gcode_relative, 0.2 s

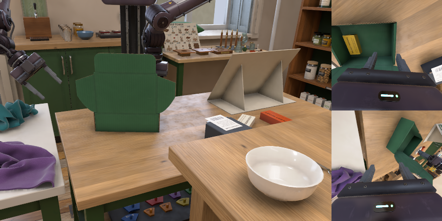R 491 -238 169, 5 71 -71, -56 61 56, 70. L 410 120 135, 3 -2 -100, 11 99 -2, 54. Base. Camera 1432 162 484, -92 1 -38, 0 100 3

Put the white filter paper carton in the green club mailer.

T1 G91 G1 X-0.1 Y-0.4 Z0.0
T2 G91 G1 X-0.3 Y56.9 Z2.4 A-0.3 B-1.1 C-4.0 S89.4
